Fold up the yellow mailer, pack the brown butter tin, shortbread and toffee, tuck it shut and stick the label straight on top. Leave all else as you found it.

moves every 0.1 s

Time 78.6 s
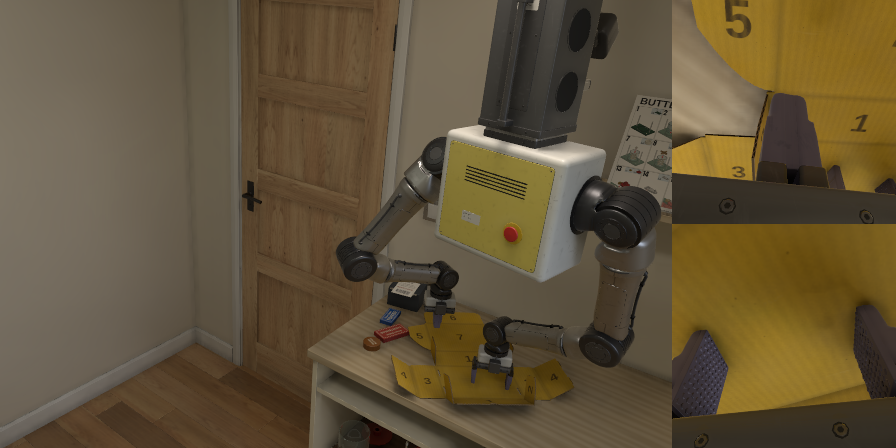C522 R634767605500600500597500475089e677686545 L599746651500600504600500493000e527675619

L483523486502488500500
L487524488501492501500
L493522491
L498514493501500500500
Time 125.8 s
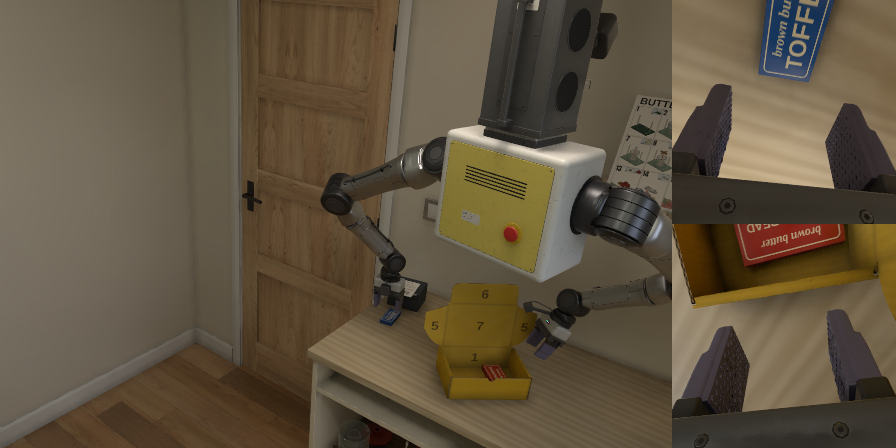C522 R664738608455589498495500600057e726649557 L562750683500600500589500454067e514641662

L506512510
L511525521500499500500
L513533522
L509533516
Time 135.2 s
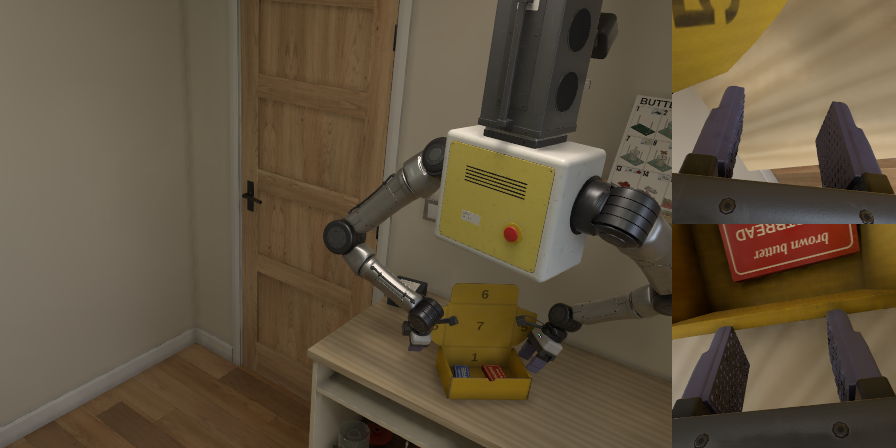C522 R660750608453588498495500600056e719657558 L574739618497582557504557418052e518664636

L499499501
hold
hold
L506500501
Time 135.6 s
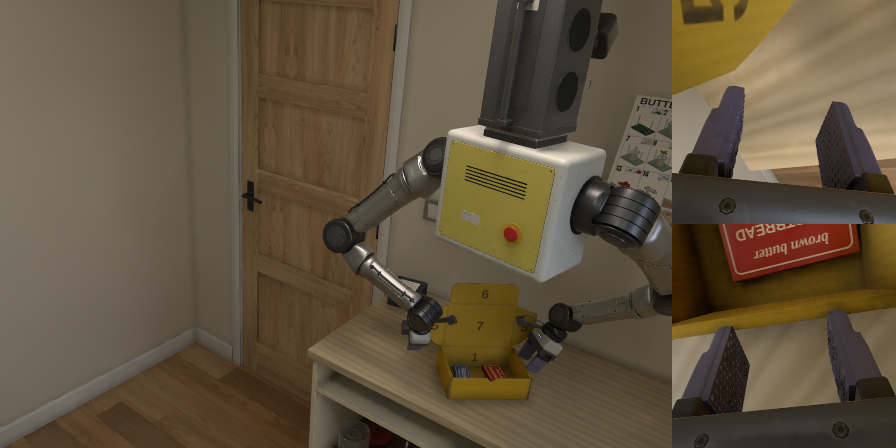C522 R660750608453588498495500600056e719657558 L574739618497582557504557418052e518663636

L514500502
L515500501
L510499498
L507500492
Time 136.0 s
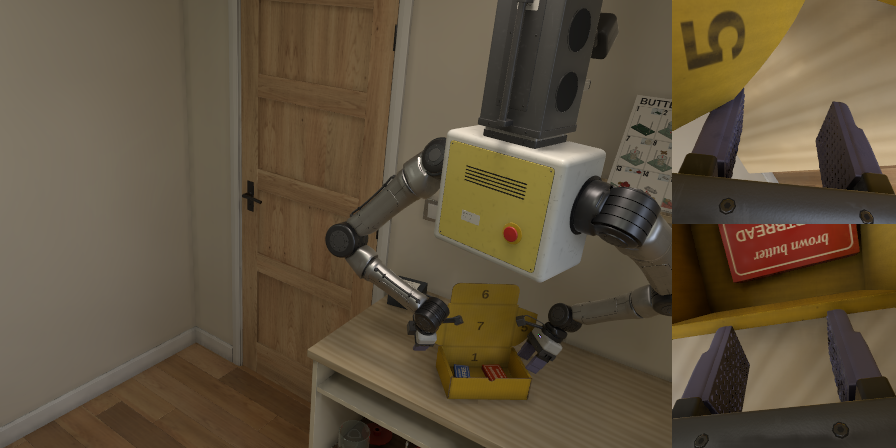C522 R660750608453588498495500600056e719657558 L579738617496582557505558418052e521666635

L509500486
L513501480
L518501476
L525500477
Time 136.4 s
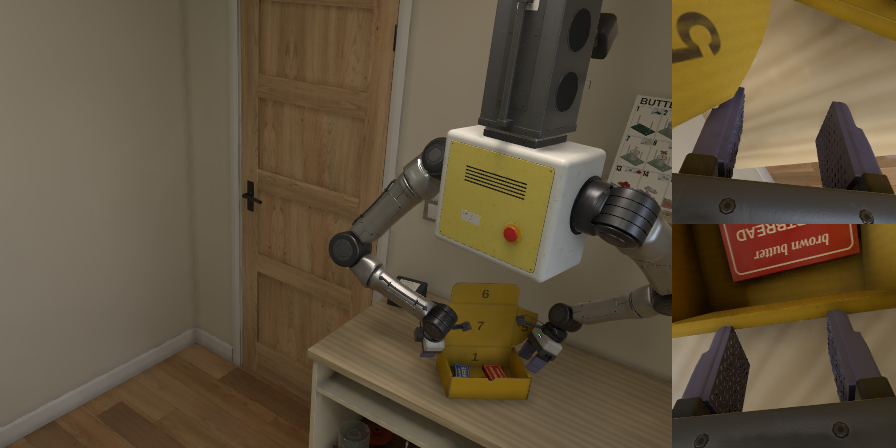C522 R660750608453588498495499600056e719657558 L584738608497582557505558418052e523670628

L529500481
L531499486e522518485
L530498489e523516489
L530498497
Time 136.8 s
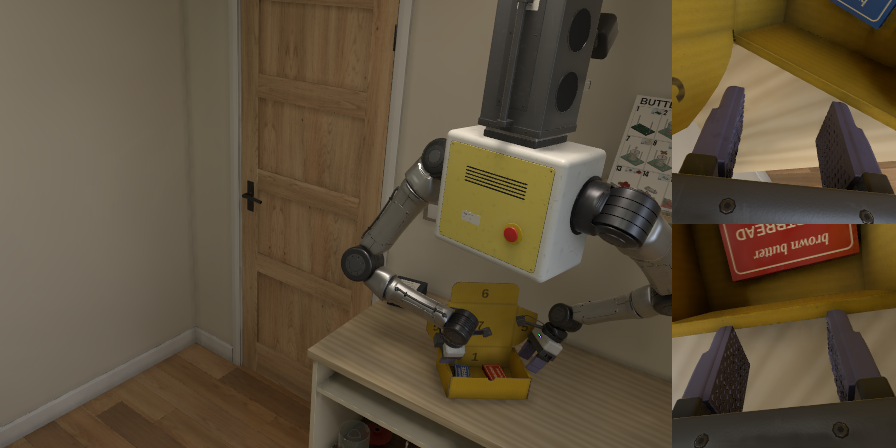C522 R660750608453588498495499600056e719657558 L597738602497582557504557418052e532678621

L530499504
L529499513
L527499519
L523500522
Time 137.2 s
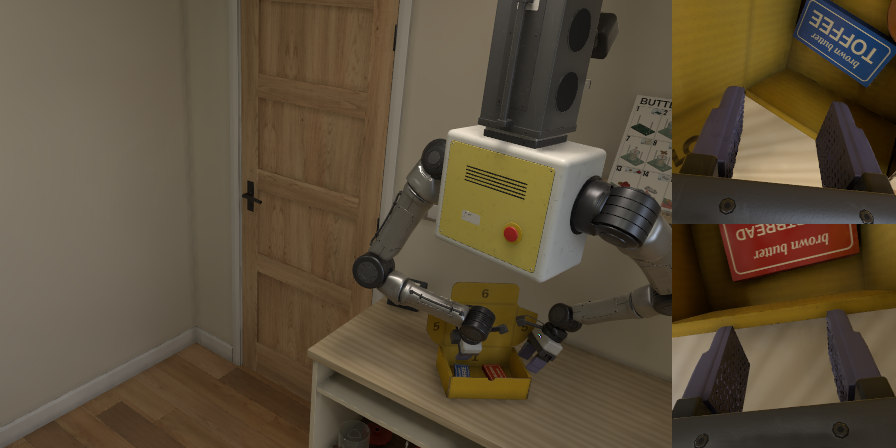C522 R660750608453588498495499600056e719657558 L610738608497582557504557418052e540682620

L518500522
L511500519
L505499516
L501500509
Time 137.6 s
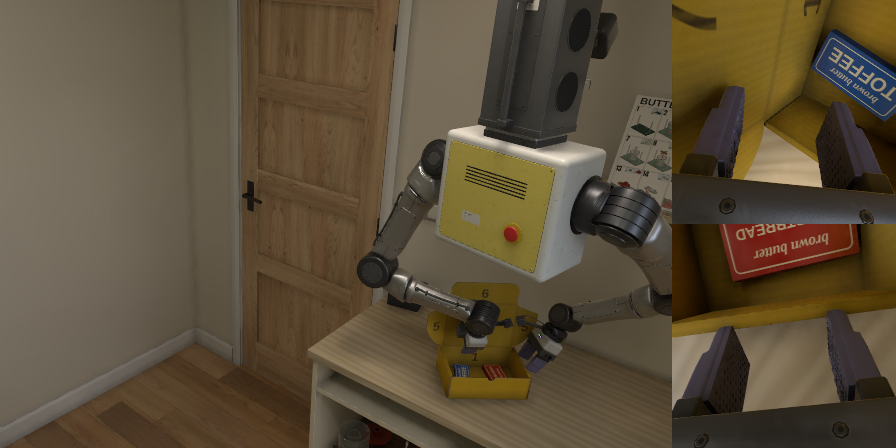C522 R660750608453588498495499600056e719657558 L614738615497582557504557418052e544683624

hold
L495500489e499501497
R500507499 L489500474e496501488
R502501499504501494500 L481500464e491498481
